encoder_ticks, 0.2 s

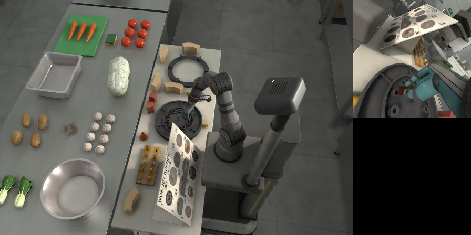R joints 50 25 -8 120 43 62 -146, 293 -196 94, 0 0 -100, 53 85 0, 5, tips 12 29 104, 18 46 106, 3 46 106. Torso joints 574. Base. Camera 181 781 1560, 10 -55 -83, -99 -16 -1
2612,2338,1952,3410,2532,2750,391,5,12,29,104,18,46,106,3,46,106,574,0,0,2048

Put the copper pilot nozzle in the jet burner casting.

2610,2337,1953,3412,2532,2746,392,0,13,35,103,17,40,104,3,45,105,574,0,0,2048
